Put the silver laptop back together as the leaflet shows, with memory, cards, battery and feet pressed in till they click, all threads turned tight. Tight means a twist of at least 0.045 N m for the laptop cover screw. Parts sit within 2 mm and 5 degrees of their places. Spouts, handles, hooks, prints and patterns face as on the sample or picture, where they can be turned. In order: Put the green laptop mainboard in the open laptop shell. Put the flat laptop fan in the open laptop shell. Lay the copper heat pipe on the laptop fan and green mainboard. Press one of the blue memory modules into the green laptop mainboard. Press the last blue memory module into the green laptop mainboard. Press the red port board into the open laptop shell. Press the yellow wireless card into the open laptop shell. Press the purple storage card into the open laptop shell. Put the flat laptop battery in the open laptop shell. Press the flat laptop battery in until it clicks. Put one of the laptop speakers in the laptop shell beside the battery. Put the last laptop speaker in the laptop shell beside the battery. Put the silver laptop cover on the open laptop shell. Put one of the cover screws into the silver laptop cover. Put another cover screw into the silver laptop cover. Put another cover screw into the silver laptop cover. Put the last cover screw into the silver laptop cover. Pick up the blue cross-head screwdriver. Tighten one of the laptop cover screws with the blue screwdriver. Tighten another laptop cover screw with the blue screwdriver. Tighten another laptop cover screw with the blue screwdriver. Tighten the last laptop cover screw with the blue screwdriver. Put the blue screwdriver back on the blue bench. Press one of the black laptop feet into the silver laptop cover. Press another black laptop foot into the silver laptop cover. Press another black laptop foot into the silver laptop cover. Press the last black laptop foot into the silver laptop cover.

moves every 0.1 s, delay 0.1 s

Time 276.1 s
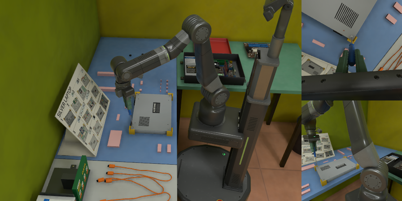C540 R473748528512599493545488411013e550654551

R500501502506554496500
R501500502506554497500
R501500502506555497500
R501500501506555497500
R501501501506552496500
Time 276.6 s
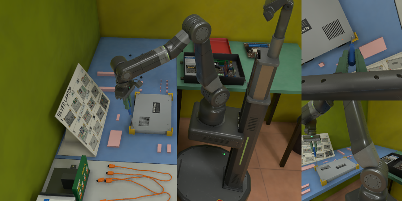C540 R473748529512599493450500413013e550654551

R501501501504540498500
R500499500497482502500
R500499500
R500499500498485501500
hold
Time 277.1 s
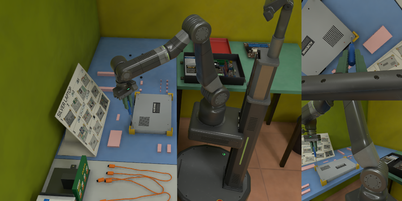C540 R473748529512599493431503427013e550654551

hold
R502500501502519499500
R502500501504540498500
R502500502505549497500
R501499500499492501500
